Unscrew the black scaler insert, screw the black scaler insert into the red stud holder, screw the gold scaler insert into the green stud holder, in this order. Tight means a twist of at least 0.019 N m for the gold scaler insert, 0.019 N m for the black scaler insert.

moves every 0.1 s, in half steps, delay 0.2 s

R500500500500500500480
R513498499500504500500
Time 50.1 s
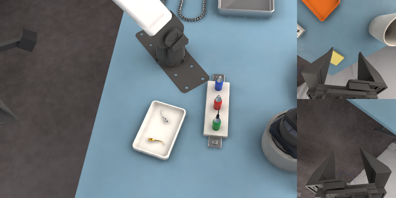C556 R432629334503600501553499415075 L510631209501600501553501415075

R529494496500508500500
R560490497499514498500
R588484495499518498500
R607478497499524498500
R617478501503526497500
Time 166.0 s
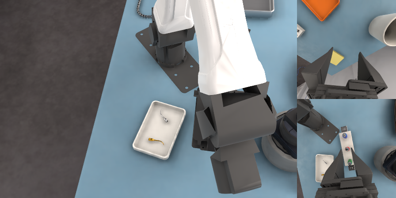C556 R526642344503587549600498498018 L510631209501600501553501415075

R502500499
hold
R499500498500496500500
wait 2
R499500498501496502482
hold
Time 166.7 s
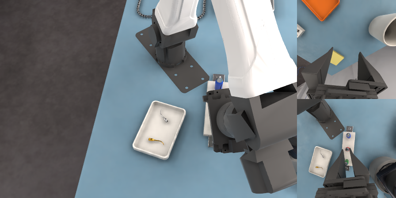C556 R526642344496587549599498512018 L510631209501600501553501415075

hold
hold
R498500496500514500500
R498500496500544500500
R498500496499574498500
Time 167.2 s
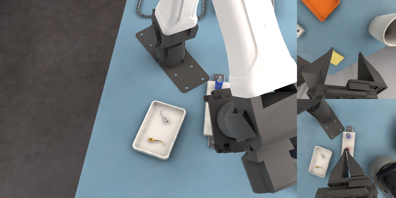C556 R526642344496587549599498512004 L510631209501600501553501415075

R498500496497592499500
R498500496497600499500
R497500495497606499500
R497498495497610499500
R497498495497612499500
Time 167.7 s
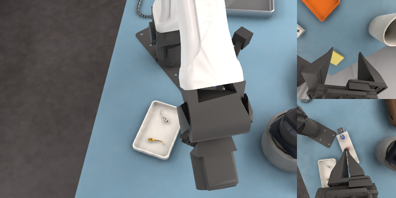C556 R526642344526586543587498451004 L510631209501600501553501415075

R497498495497610497500
R497498495497606497500
R497498495497596497500
R497498495497586497500
R497500495497564497500
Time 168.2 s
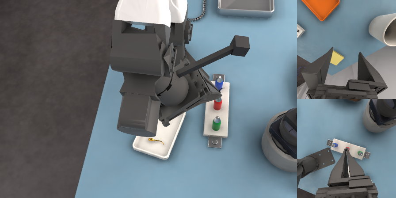C556 R526642344550586507518498402004 L510631209501600501553501415075

R497500495
R498500496499496498524
R500500500500460500500
R500500500499430503500
R500500496497412503500
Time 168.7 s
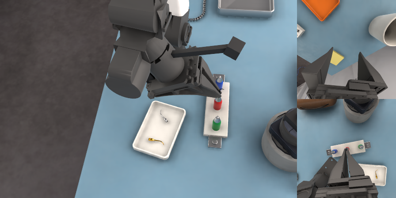C556 R526642344551586493489498401023 L510631209501600501553501415075

R500500496497400503500
R499500498499394503500
R500500500501388502500
R500502500501386502500
R501502502501390502500
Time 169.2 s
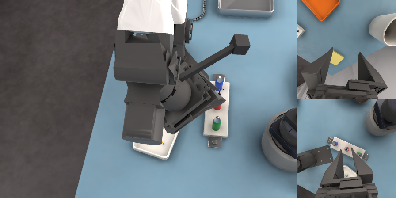C556 R526642344542586528560497420028 L510631209501600501553501415075

R501500502501394502500
R501500502501404502490
R502500499501414502500
R502500499501436502500
R501500497501464502500
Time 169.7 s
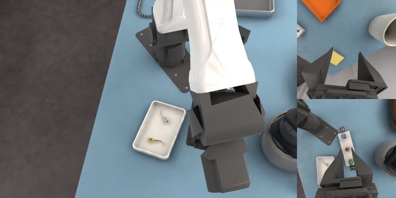C556 R526643344507587549600497491018 L510631209501600501553501415075

hold
hold
hold
hold
R497500499501496502482
hold
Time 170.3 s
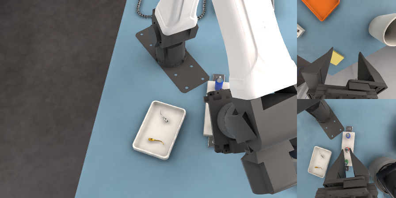C556 R527643344496587549599498512018 L510631209501600501553501415075

hold
hold
R499500498500514500500
R499500498498544501500
R499500498497574499500
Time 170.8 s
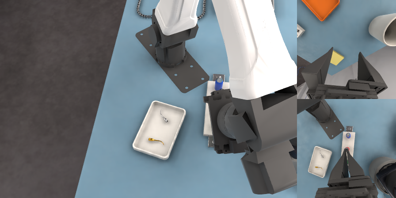C556 R526643344497587549599498510004 L510631209501600501553501415075

R498498496497592499500
R498498496499600498500
R498498496499606498500
R497498495497610499500
R497498495497614499500
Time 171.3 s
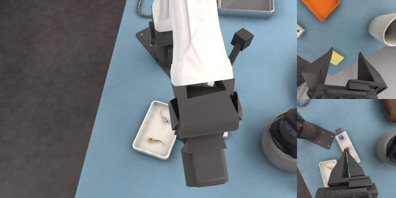C556 R526643344530587540582498443004 L510631209501600501553501415075

R497498495497610497500
R497498495497606497500
R497498495497596497500
R497498495498584496500
R497500495498562496500
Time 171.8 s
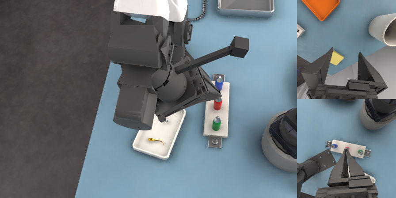C556 R526642344550587503510498400004 L510631209501600501553501415075

R497500495497534497500
R498500496497498499524
R500500500498458501500
R500498500499428503500
R500496496497410503500
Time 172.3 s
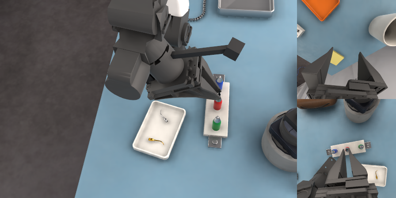C556 R526643344551586495493498400028 L510631209501600501553501415075

R500498496497402503500
R499502498499394503500
R500502500499388503500
R500502500501386502500
R500500500501388502500
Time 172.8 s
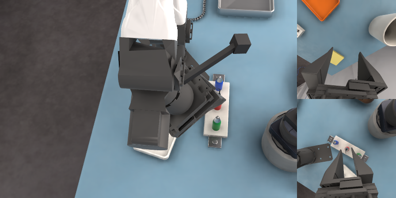C556 R526642344539587531567497426028 L510631209501600501553501415075

R500500500501394502500
R501500502501404502490
R501500502501414502500
R502500499501436502500
R501500497501464502500
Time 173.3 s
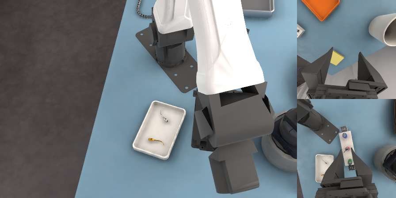C556 R526643344503587549600497498018 L510631209501600501553501415075

hold
hold
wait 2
R497500499501498502482
hold
hold
